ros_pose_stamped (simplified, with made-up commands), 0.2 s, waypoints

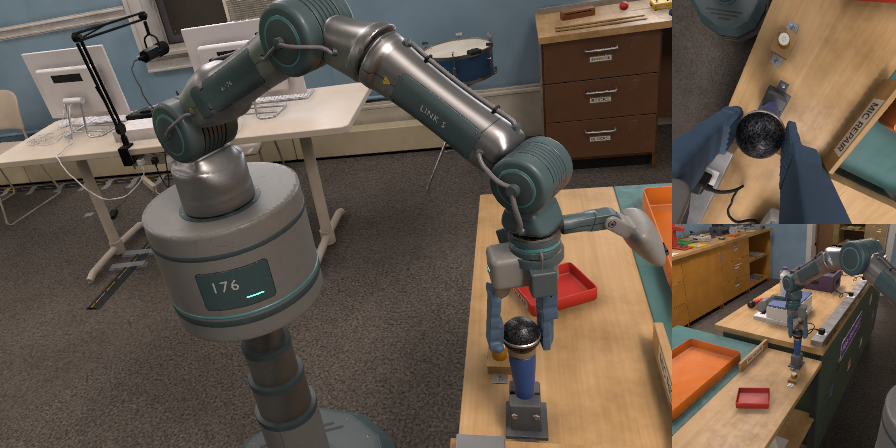R 579 450 161, 1 0 -100, 18 98 0, 51. Camera 1228 185 751, -88 3 -47, 14 97 -19
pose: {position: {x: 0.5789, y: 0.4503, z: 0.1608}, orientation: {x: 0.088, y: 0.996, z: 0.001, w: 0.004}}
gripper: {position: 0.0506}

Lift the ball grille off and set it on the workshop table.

pose: {position: {x: 0.5642, y: 0.4483, z: 0.1613}, orientation: {x: -0.186, y: 0.983, z: 0.003, w: -0.003}}
gripper: {position: 0.0408}
